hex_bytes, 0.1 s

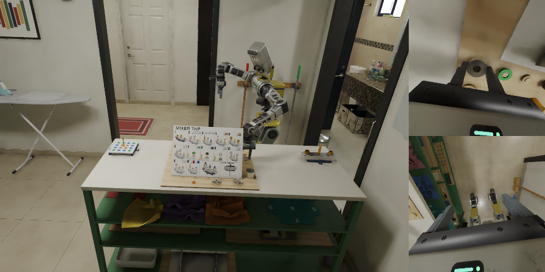R 150 665 2146, 0 100 0, -8 0 100, 110. L 300 898 1519, 0 100 0, -100 0 -3, 43. Base. Camera 927, 1 44 90, 100 -3 0

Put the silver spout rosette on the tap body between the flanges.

8008008008008008000007FF7F778D800800800AE5800800800
